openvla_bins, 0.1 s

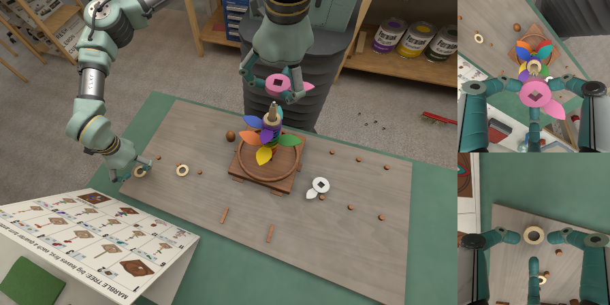R -301 52 729, 10 46 88, 59 -74 32, 48, tips 0 -31 132, 27 16 132, -28 16 132. L 96 -130 449, 10 46 88, 60 -74 32, 44, tips 0 32 134, 25 -13 132, -26 -13 132. Base. Camera 684, -10 -46 -88

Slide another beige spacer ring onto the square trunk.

128 129 130 128 128 128 85 128 128 128 128 128 128 128 128 128 128 129 130 128 129 129 52 128 128 128 128 128 128 128 128 128 128 128 128
